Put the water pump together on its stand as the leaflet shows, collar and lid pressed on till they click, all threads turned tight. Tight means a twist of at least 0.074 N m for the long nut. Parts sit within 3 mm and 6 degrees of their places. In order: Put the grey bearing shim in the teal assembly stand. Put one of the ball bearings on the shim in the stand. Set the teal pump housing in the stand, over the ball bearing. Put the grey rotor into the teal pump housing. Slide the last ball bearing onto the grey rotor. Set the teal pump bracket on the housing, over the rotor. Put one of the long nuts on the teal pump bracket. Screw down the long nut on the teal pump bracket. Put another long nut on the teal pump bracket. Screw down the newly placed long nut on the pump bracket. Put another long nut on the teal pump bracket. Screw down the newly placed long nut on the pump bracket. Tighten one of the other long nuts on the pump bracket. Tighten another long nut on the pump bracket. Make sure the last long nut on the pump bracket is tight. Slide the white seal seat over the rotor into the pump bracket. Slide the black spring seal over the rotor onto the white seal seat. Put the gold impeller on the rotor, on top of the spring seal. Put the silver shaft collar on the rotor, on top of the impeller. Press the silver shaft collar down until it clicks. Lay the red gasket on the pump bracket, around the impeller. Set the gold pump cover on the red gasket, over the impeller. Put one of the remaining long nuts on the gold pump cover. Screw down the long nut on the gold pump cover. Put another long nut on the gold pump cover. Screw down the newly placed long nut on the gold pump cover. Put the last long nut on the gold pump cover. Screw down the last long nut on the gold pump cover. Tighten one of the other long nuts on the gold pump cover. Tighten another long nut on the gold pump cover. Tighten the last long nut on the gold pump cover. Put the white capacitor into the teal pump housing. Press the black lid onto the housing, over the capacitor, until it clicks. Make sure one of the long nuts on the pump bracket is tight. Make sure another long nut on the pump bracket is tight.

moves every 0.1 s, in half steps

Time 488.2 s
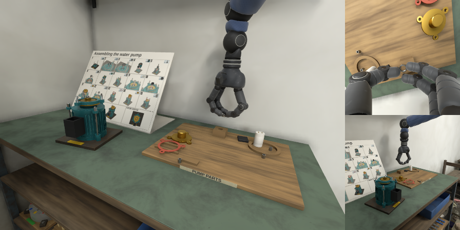C517 R549545404501600500434500575006t500484659i515517660m485508659e557416304

R375464494e492500514
R375464494e489496524
R374468496e485496529
R374468496e482500534
R375464499e478498539
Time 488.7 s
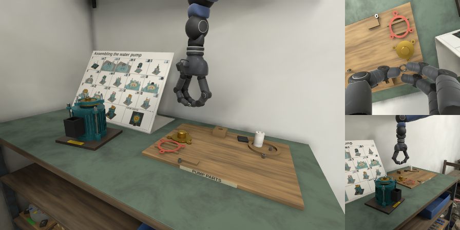C517 R516536403501600501434500575006t500484659i515517660m485508659e555414309

R374468496e473480550
R374466496e469470555
R374468496e463470560
R375470494e458466565
R376468497t500502499i500496499e457472560
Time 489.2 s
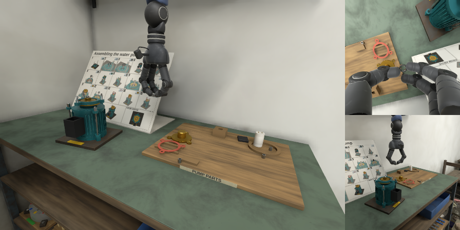C517 R482528402501600500434500575006t500484659i515517660m485508659e546406324

R376470495e451468567
R376470495i500496498e444460569
R374470496t500503499i500495498e440470568
R373484494i500496498e439496565
R374492496t500502499m500500501e428490568
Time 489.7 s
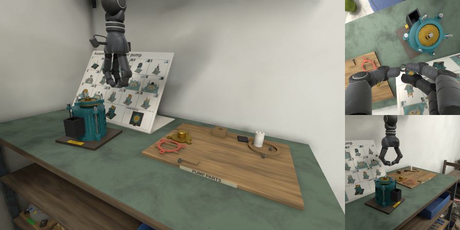C517 R449522401501600500434500575006t500484659i515517661m485508659e529399343

R385508495e426482566
R397524495e429502558
R428530495
R457534496
R482518497
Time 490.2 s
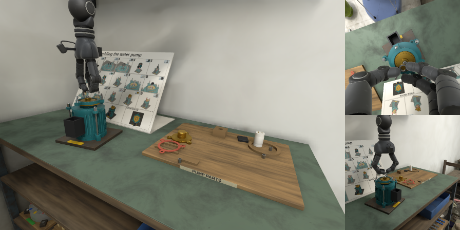C517 R426528401501600499434501575006t500484659i515517661m485508660e513400357

hold
hold
R498498499
hold
hold
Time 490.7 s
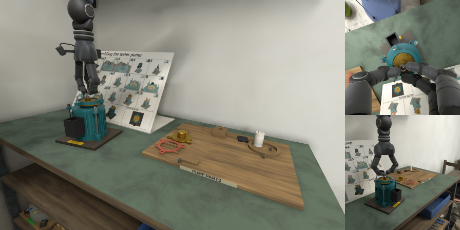C517 R425529401500600499434500575006t500484659i515517661m485508660e513401357

R494502500
R494506500
hold
hold
hold
R497498497
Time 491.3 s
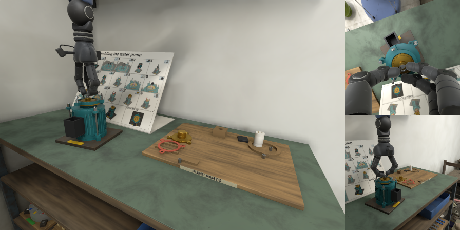C517 R425531401500600499434500575006t500484659i515517661m485508660e512401357

hold
hold
R496500499
hold
R497502497
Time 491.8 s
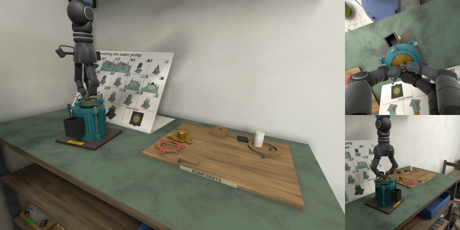C517 R425531401500600499434500575006t500484659i515517661m485508660e512402357

R499502498
R499502498
hold
hold
hold
R498504499
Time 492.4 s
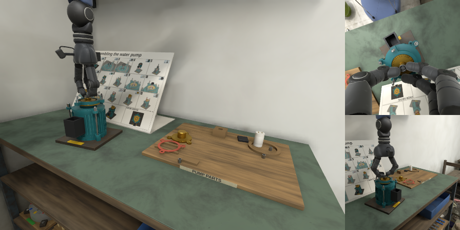C517 R425532401500600500434500575006t500483659i515516660m485508660e512402357

R498510499
R498512499t500503498m500500499
R498514501t500504498m500499499
R498516501i500497499
R498520501i500498500
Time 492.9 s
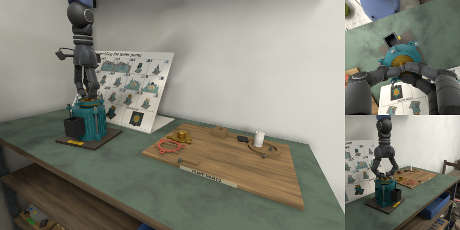C517 R424533400499600501433499574005t500483658i515515659m485507659e513404357

R500520500499502498500
hold
hold
R499506502
R499498502
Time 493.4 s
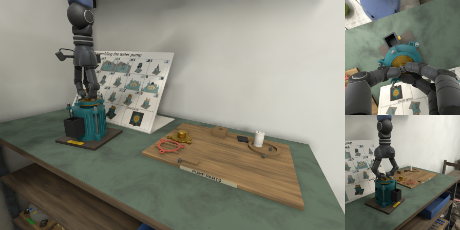C517 R424533400499600501433499574004t500484657i515514658m485507659e513404357

R499492502e494488507
R498486501e496486505
R498486501
Rt500504498
Rt500502499m500501500
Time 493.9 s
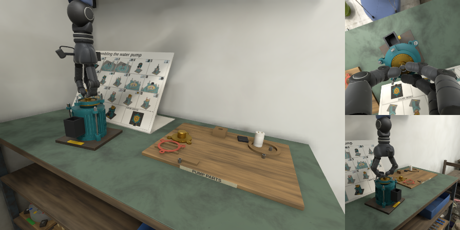C517 R425531401500600500434500575004t500485658i515515660m485507659e512402357

R497498497i500498499
hold
hold
hold
R499492498
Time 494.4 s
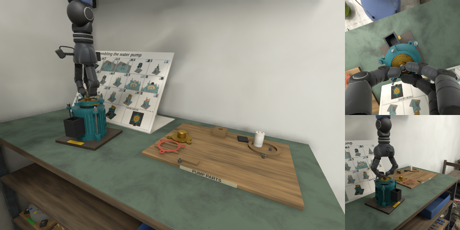C517 R425531401500600500434500575005t500485658i515516660m485508659e512402357

R499488498
R496490499
R496494499
hold
hold
R499500498
